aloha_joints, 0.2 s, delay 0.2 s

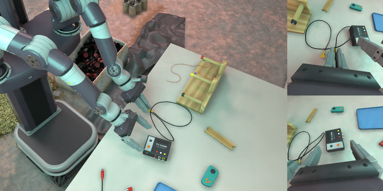R joints -21 35 52 52 -8 -9 -173, 642 37 79, 70 29 -65, 38 -92 0, 94. L joints -10 4 83 60 52 -17 143, 559 156 71, 69 11 -71, 17 -99 1, 10. Torso joints 686. Camera 973 -452 1125, -35 49 -80, 77 64 6
[-0.168, 0.069, 1.456, 1.042, 0.914, -0.289, 2.501, 0.11, -0.363, 0.616, 0.915, 0.906, -0.139, -0.158, -3.021, 1.00, 0.686]

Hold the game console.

[-0.131, 0.104, 1.370, 1.096, 1.004, -0.312, 2.446, 0.00, -0.363, 0.615, 0.916, 0.906, -0.137, -0.158, -3.022, 1.00, 0.686]
